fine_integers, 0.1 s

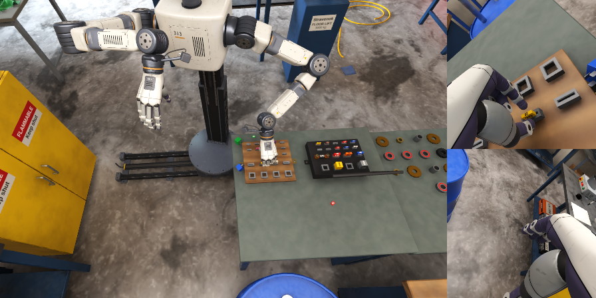R 521 19 1380, 0 0 -100, 100 0 0, 96, tips 15 -12 123, 21 106 124, 4 106 125, -13 107 122, -28 104 102. L 399 387 924, 5 1 -100, -95 -31 -5, 7, tips 15 -31 124, 16 -62 125, 6 -44 74, -10 -40 66, -21 -39 59. Base. Camera 977 354 2019, -48 -14 -86, -21 98 -4
52086,1890,138031,-22222,-22202,-2,9600,1496,-1203,12307,2111,10564,12424,396,10632,12533,-1254,10667,12163,-2812,10436,10223,39861,38685,92415,-25104,18215,-539,657,1497,-3127,12411,1559,-6184,12550,624,-4385,7448,-983,-4046,6598,-2116,-3927,5944,0,0,0

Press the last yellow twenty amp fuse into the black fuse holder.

52085,1879,138026,-22221,-22201,-4,9600,1492,-1200,12307,2112,10562,12425,393,10631,12533,-1256,10666,12164,-2813,10435,10224,39874,38592,92162,-24967,18282,-424,680,1569,-3135,12409,1548,-6223,12553,667,-4294,7418,-990,-4067,6608,-2090,-3928,5944,-1,2,0
